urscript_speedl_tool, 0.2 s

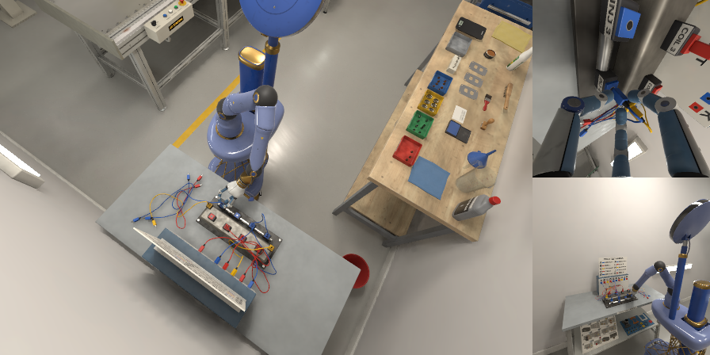R -122 1219 357, -58 70 -41, -56 -71 -42, 24, tips 0 -21 147, 17 10 147, -17 10 147. Base. Camera 1315, 7 92 38, 100 -7 0

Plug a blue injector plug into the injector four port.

speedl(in_tool([0.000, 0.008, -0.008, 0.00, 0.00, 0.00]), a=5)
rq_move(216)
set_thumb([0.000, 0.000, 0.000])
set_index([-0.006, 0.000, -0.005])
set_middle([0.000, 0.000, 0.000])
set_base([0.000, 0.000, 0.00])
